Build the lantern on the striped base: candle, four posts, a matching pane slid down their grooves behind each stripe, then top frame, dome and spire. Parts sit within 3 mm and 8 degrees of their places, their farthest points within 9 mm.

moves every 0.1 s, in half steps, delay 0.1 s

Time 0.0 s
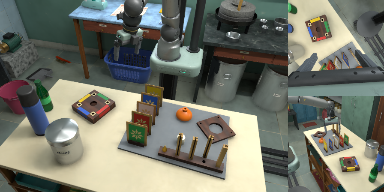C542 R479646481484599501573512567110e527569560

hold
R501502497
R507508486496504500500
R518516466490508498500
R529526445483512496500
R543536426479518496500
R559542413475522493500e500508463
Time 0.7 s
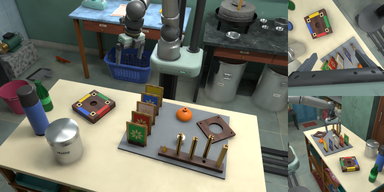C542 R482649475485599496576514563110e525569558

R572546403471526488500e506510456
R585548397470528484500e509512453
R593550401469530483500e512514452
R601550406471532482500e517514452
R603546416472532479500e522514454
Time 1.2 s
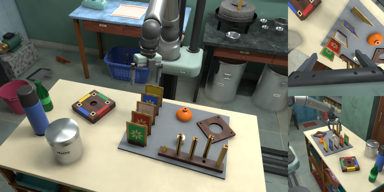C542 R503663447492596472592518536110e527572545

R597540427476530478500e526514459
R588534441478526479500e527514465
R576528453482520482500
R560520466488516486500
R537512480492510490500
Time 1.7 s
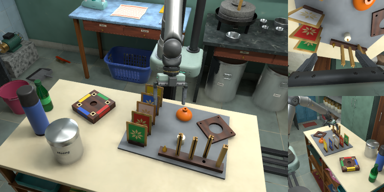C542 R527673430499589455599506509110e533576534

R520506492496504495500
hold
hold
hold
R503512497500500500460
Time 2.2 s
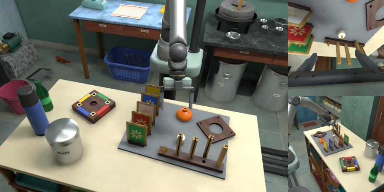C542 R534675426501587450600500503110e535577532

R510530492500500500460
R518556482500500500460
R525578477500500500488
R528586473
R526582474
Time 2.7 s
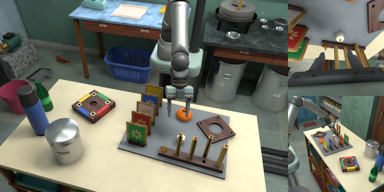C542 R538687422501587450600500503064e537582524

R520562481498498501500
R512538488
R505516496
hold
hold
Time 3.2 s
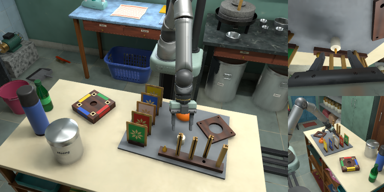C542 R543701418501587450600500504064e540589514

hold
R501508497
R500518494
R499532487
R498542486499502498500
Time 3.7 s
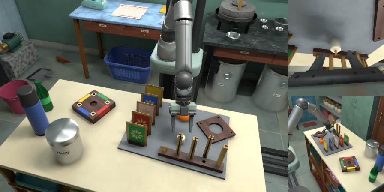C542 R543704417501586450600500504064e540590513

R499542487
R500536489
R501526491
R501518493
hold
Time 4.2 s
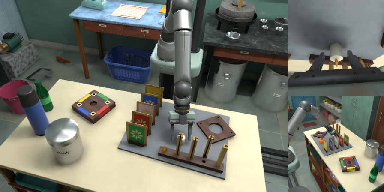C542 R542714414502586449600500503064e539597506

R500502500
R500500500500500500460
R500500500500500500460
R500500500500500500460
R500500500500500500465
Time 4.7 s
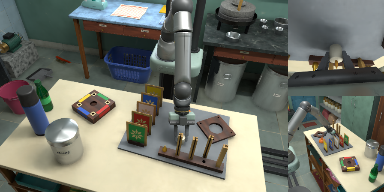C542 R543714413502586449600500503034e540598505

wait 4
R498488501
R496470502
R492444506500502500500
R482424510500504500500
R468412518500506500500
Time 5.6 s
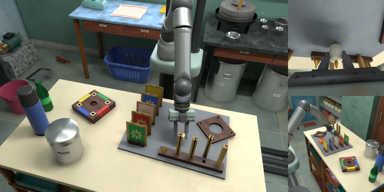C542 R541708414501586449600500502034e539594509

R457408522500508500500
R446412527500512500500
R439422530500514500500
R431432533500514500500
R423442539502516499500
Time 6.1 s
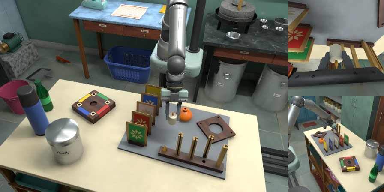C542 R529684420497586449600499493034e536582524

R416454544502518499500
R410464544500520500500
R406478546500520500500
R405490548501520502500
R405500548501520502500
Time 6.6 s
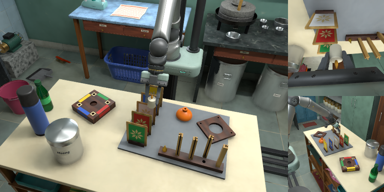C542 R505672432489586451597499476034e531575537

R407506547500520500500
R405516548500520500500
R407522547500520500500
R410528549500520500500
R410532549500520500500
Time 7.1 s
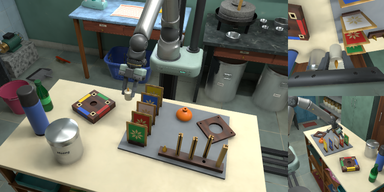C542 R479675446479586454591499458034e525574541

R411536546501518502500
R413540545501518502500
R414544544500518500500
R416546544500518500500
R418550543500518500500
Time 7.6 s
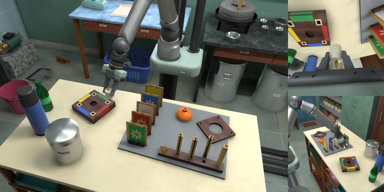C542 R455685459471586459581500442034e515577538

R422554541500518500500
R429556538500516500500
R440556532501512502500
R465546519499508503500
R486532508
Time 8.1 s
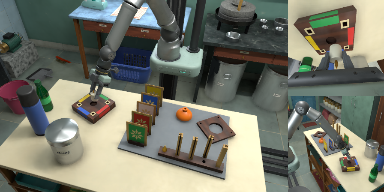C542 R434700469465586464572500430034e500585534

R497516503
hold
hold
hold
R502508499501500497500
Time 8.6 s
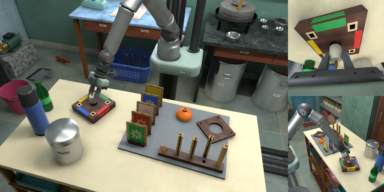C542 R432705470464586464571500429034e497587533

R501516497503500497500
R499522498501500497500
R500522500
R501520502
R502518499
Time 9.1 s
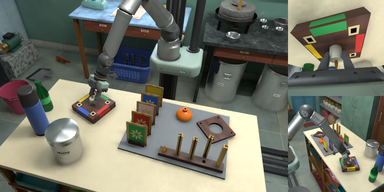C542 R432710470465587464571499429034e495589532

hold
hold
R501504502502500499522
hold
hold
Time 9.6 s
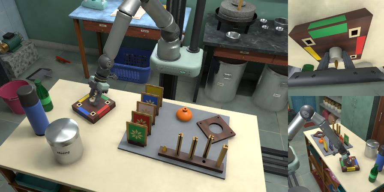C542 R432711470465587465571500429052e494590531

hold
R502498499
R502486499
R503470503
R507444506
R511422506500498500486
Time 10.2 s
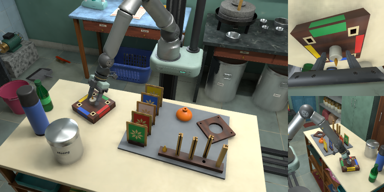C542 R433708470465587465571500429056e496589531

R521408498500492500500
R532404489500488500500
R545410479500484500500
R556416468500478500500
R562426461500472500500
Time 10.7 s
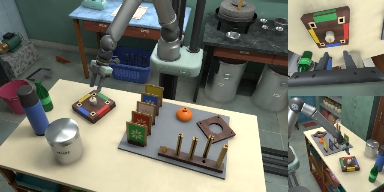C542 R440684469468587462576500436042e509578542

R568432456500470500500
R576438453500468500500
R579442450499466498500
R579446450499466498500
R580450447500466500500
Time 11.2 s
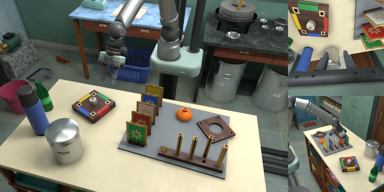C542 R458667458479587455590500457042e517573549

R584454447500464500500
R582458448500464500500
R581462449500466500500
R584466447500464500500
R585468449499464498500
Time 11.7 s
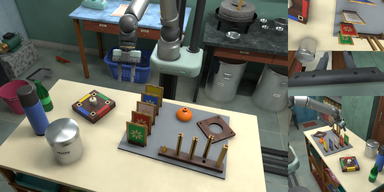C542 R483653442497587451600500493042e521572549

R583470450499466498500
R583474450498464501500
R582480448498464501500
R583484450499464498500
R581488451499466498500
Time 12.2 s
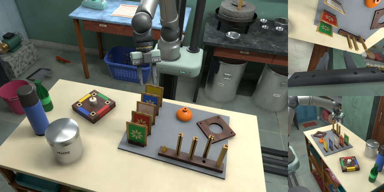C542 R506645428513587452596500527042e520575542

R582492453500466500500
R584498452500464500500
R583506450498464501500
R581512451497464499500
R582520453499466498500
